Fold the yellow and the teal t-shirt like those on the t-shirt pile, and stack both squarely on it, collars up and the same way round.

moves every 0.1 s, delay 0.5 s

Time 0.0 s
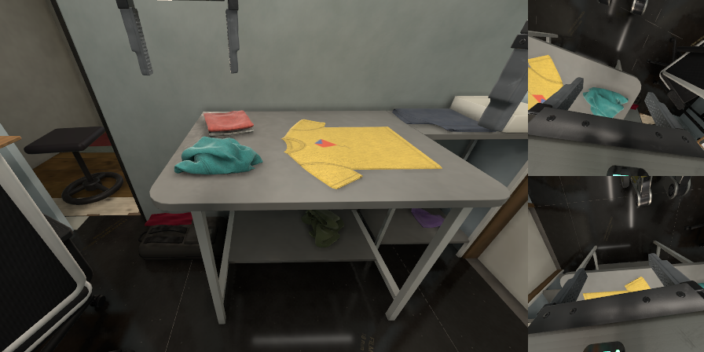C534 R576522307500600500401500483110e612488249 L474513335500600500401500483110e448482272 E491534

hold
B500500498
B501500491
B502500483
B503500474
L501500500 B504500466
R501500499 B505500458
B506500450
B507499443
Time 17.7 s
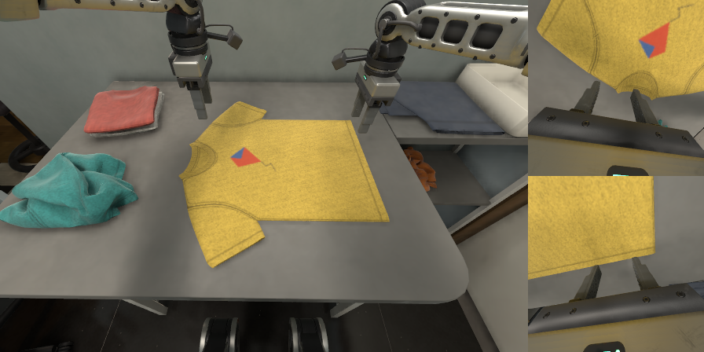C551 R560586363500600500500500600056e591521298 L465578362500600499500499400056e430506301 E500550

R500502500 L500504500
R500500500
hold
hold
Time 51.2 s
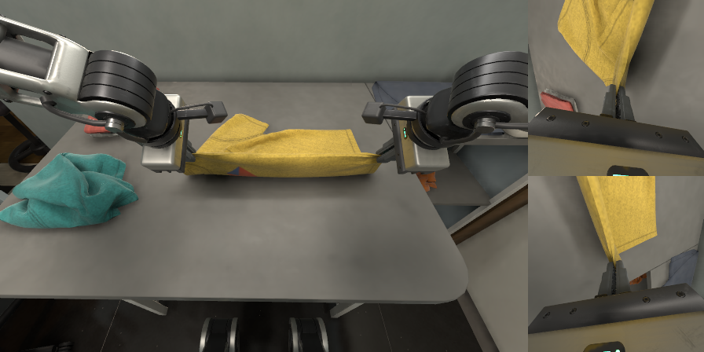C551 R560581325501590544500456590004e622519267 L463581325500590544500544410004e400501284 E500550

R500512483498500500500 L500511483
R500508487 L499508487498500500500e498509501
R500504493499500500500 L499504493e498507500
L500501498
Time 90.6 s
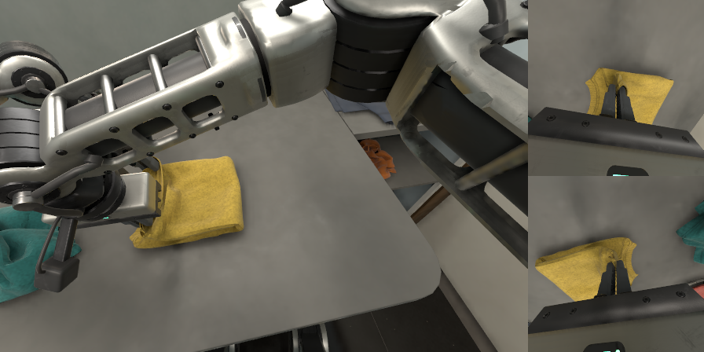C551 R449585293491596526402496480005e522517297 L443585323527595516594470519005e379518263 E500550

L499504500500500499500
R500501500
hold
hold
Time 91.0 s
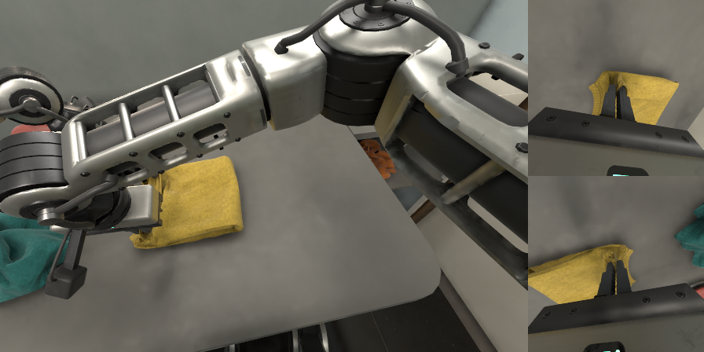C551 R447590292487596525402492481005e522522298 L441590322533593517591464519005e377521260 E500550

R500500500500500500515 L500499500500500500515
R500499500
L500498500
R499499500
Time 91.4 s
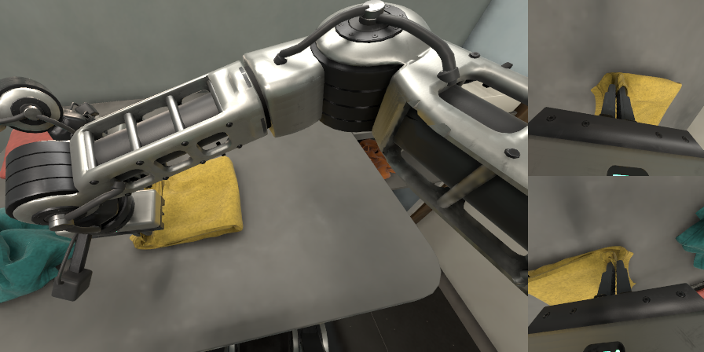C551 R447591292487596525402491481005e522523298 L441591322534592518591463519005e377522259 E500550

R499499500 L500499500
L500499500
R500499500
hold
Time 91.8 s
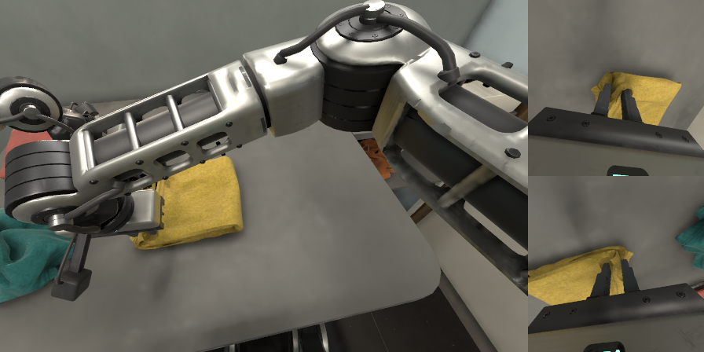C551 R447591292487596525402491481020e522522298 L441591322534592518591463519020e377522259 E500550

hold
hold
hold
R500491499500500501500 L496491499
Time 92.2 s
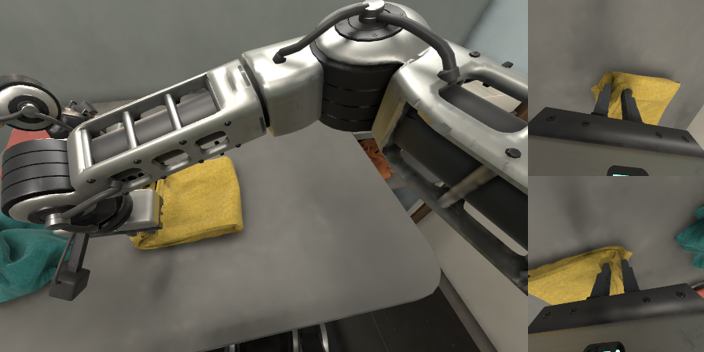C551 R447591292487596525402491481020e522522298 L441590322534592518591463519020e377522259 E500550

R499482497500500502500 L492482498
R499472495499500504500 L490472498
R502465494499499504500 L491467499
R515463496 L496467502
R529467497500500501503 L501471505500500500505
R540475499498503500500 L505477505498500502500
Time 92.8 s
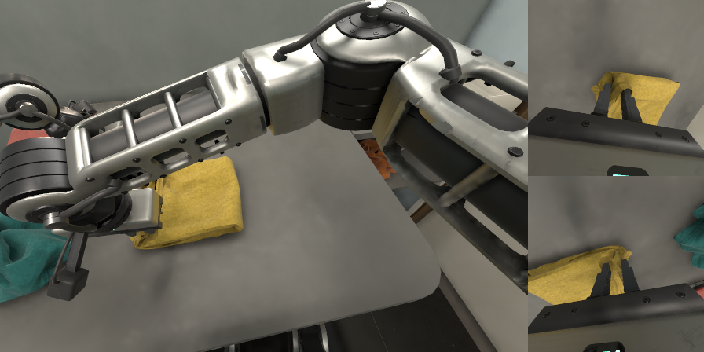C551 R447588292486596525402490481020e523520298 L440588322534592518591463519020e376522257 E500550

R546481500496506498503 L507481503497501505511e507483513
R549486500495507497500 L508484502497501506500e509483515
R550489500494508497500 L508485502497500507505
R550491500494508497500 L508487502497500506500
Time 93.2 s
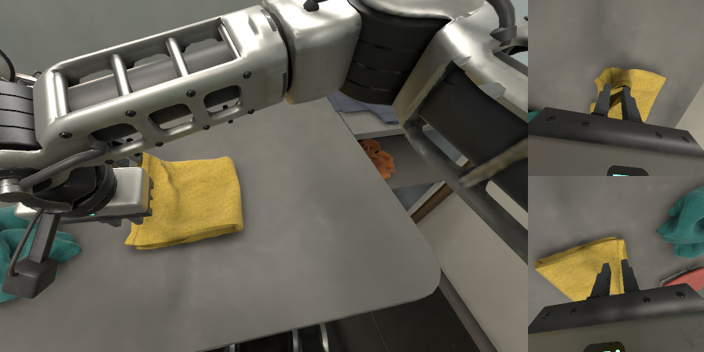C551 R449575290481595524403486480020e528515300 L437576322534592518591463519020e375520254 E500550

R551491500495507497505 L509488501497501506505
R551492500495507497500 L510490501497501506500
R551494501495507497500 L510490502497500506504
R550495501495506497500 L510491502498500505500
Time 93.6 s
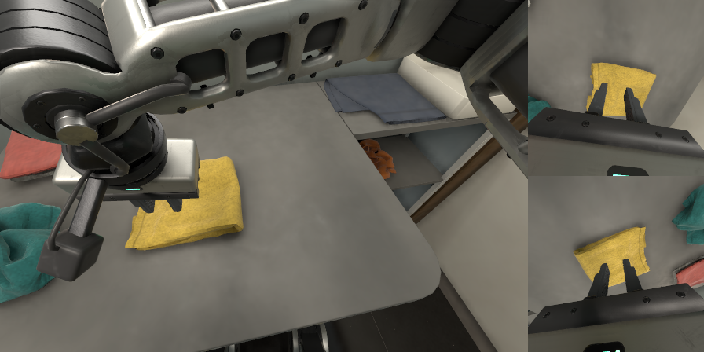C551 R468566290484596521402487487026e544509303 L440566323529595515593469519031e378514259 E500550

R551496501495506497504 L511493501498500505504
R551496501496506498500 L511494501497500505500
R551497501496506498500 L511494502498501504504
R551497501496505497500e548506474 L511495501498501504500
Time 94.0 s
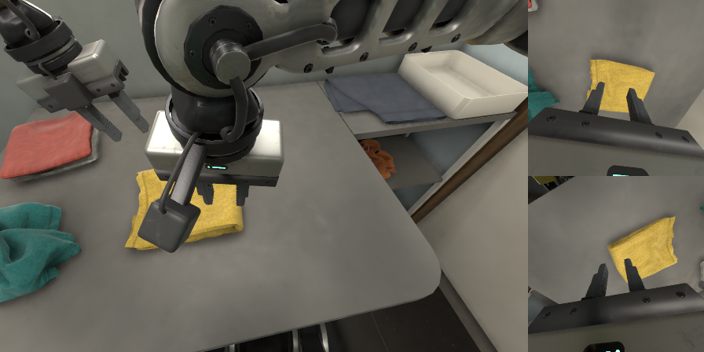C551 R493561290490598515401490500031e570509303 L444561324519598509596480520045e384507268 E500550

R550497502496505498504e545506469 L511496501498500504503
R550498502496505498500e544508465 L511497501498500504500
R550499501497505498500 L511498501498501504503
R546499501497504498500 L510498501498500504500
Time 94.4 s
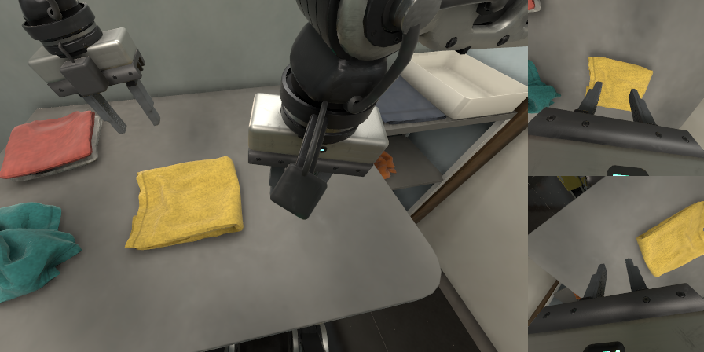C551 R513559290494599510401493509035e587511298 L448558325512599506597487521049e388504272 E500550

R541500501497503498500 L509499501498500503500
R533500502498503498500 L507500501499500502500
R524500501499503499500 L505500501499500502500
R513500500
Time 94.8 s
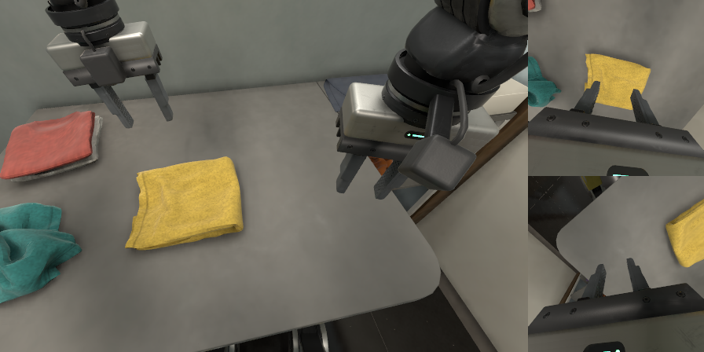C551 R538558291497600504402497518039e612516280 L454556325505600502598494520059e396499279 E500550

L501500500
hold
hold
E502500
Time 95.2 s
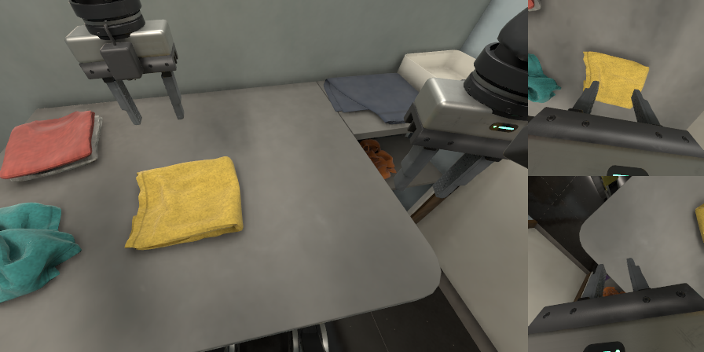C551 R554558292499600500403499523039e622520268 L457555326501600500598499520059e400498282 E500550

E519498
E549494
E582489
E604486
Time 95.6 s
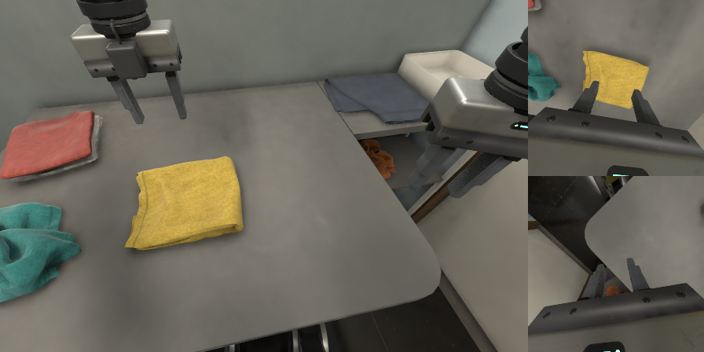C551 R556558292499600500403499524039e622520267 L458555326500600500598500520059e400498282 E500550

E608486
E592488
E560492
hold
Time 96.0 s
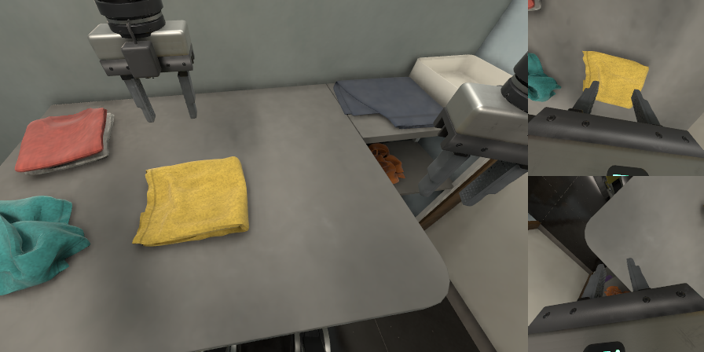C550 R563558285499600500406499535039e626520252 L469555330500600500600500508059e407498293 E507550

hold
hold
hold
hold
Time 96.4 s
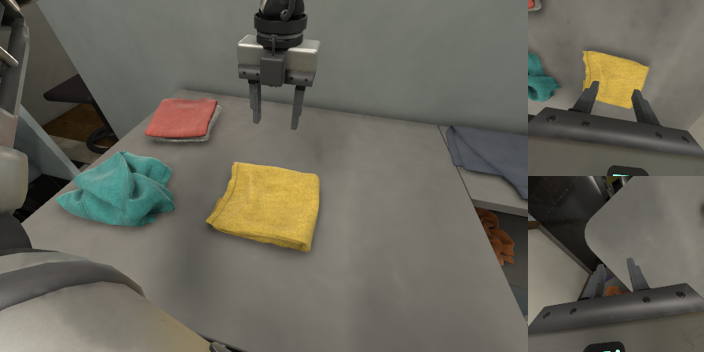C547 R580559256500600501427499568039e625521202 L511557334500600500595500469059e439499324 E529547

hold
L503504494
L507508488501500501500
L512512483501500502500
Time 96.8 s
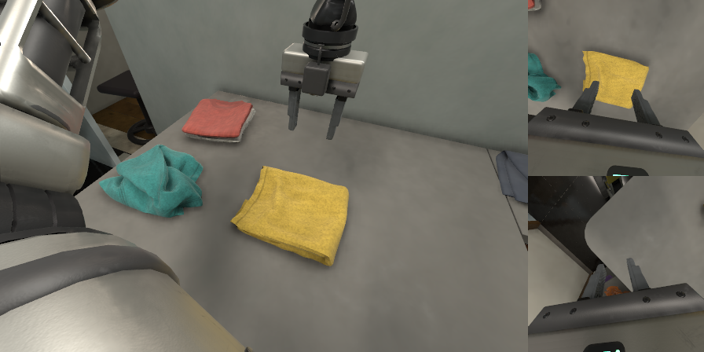C546 R582559247500600501435499576039e622522189 L522557332500600500591500459059e450499330 E536546

L515515479501500503497
L516518476502500503500e527496498
L517521474502500503497e530496497
L517524474502500504500
L516526476502500504500
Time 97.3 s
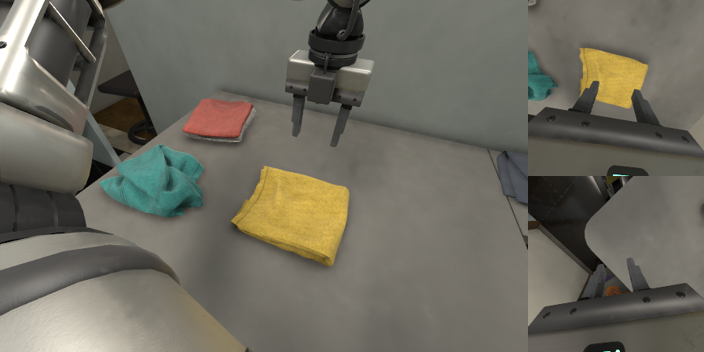C546 R582559247500600501435499576039e622522189 L524559329499600501591501459059e452499330 E536546

L513529480502500504500
L510532484502500504500
L507533489
L504531493500500500497
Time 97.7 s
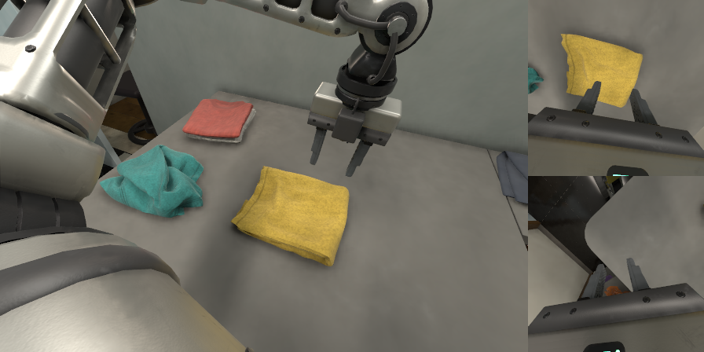C546 R582560247500600501435499576039e622522189 L532569317493600504591508460052e467498329 E536546

L501525496
L501519498
L500510500
L500503500
